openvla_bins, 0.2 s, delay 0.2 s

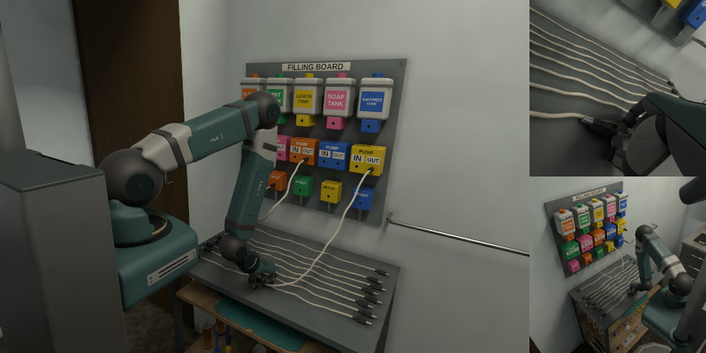R -10 351 915, -9 91 41, 86 -13 49, 0, tips 17 42 106, 18 59 107, 6 45 63. Base. Camera 591, 3 -96 -28

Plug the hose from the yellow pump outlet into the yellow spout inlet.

128 128 128 144 147 141 0 128 128 128 128 128 128 128 128 128 128 128 128
